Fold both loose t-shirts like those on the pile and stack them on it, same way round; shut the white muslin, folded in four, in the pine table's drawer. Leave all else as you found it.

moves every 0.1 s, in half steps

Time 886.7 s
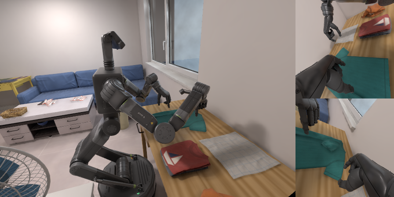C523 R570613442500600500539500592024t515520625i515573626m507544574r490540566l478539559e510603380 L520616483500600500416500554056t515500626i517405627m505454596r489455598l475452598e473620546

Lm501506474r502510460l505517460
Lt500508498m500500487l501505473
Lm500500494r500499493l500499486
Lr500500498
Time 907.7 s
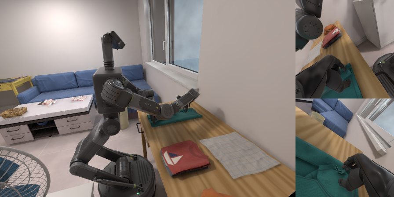C523 R568642509499600509494491599031t515524625i521570625m504570625r487568621l472570609e515603431 L497645475500600500468500595016t515475624i515431625m506457574r490459564l478460558e461617566

R489496520506500501500m500499500e500500500 L496498513t500499500r500500502l500500501
R486498525506500499500i500499500e500500498 L496498515t500499500
R484498529506502499500e502498500 L494498515r500501501
R483496533508502501500e500496502 L494498515
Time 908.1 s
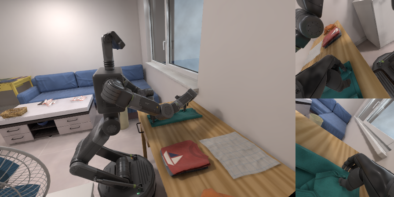C523 R566642515499599513495487599029t515525624i521569626m504569625r487569622l472571609e515603432 L496645478500600500468500595015t515474624i515432626m506457574r490460566l478460559e459616569

R481498533506502501500e501496504 L495498517l501501501
R482496529506504499500e499500504 L494496515
R483498523504504499500e496504501 L494496515
R486496514504504499500e499502496 L496496511
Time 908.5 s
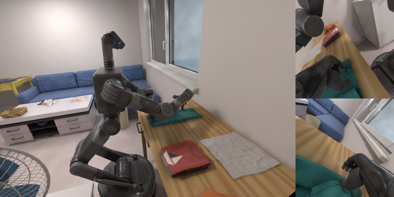C523 R562642521500599517497483599029t515525624i521569626m504569625r487569622l472571609e515602432 L495644481500600500468500595015t515474624i515432626m506457574r490460566l479461560e456614572

R487492506502504500500e502502489 L498492511500498500500
R489486498500506500500e506500485 L497486509500496500500
R491478493496506501500e508498485 L497478509500492500500
R491468493496508501500e508494487 L499468508500490500500
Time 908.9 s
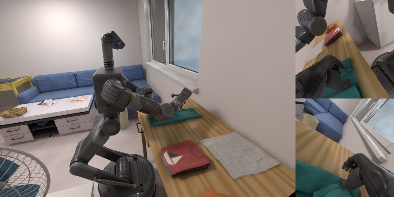C523 R560639521500599516501484599029t515525624i521569626m504569625r487569622l472571609e515603429 L495641483500600500465500594015t515474624i515432626m506457574r490460566l479461560e455613574

R491458493494510501500 L501460508500488500500
R491454491494512501500 L501456506500486500500
R490450487492512499500 L501452504500484500500
R494450485490512500500 L501452504502484500500
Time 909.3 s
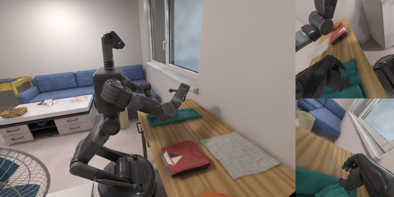C523 R559630519502599511509489599029t515525624i521569626m504569625r487569622l472571609e517601426 L496632485500600499455501589015t515474624i515432626m506457574r490460566l479461560e457611575

R496464490 L500466502502488500500
hold
R498496498
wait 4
L499498496
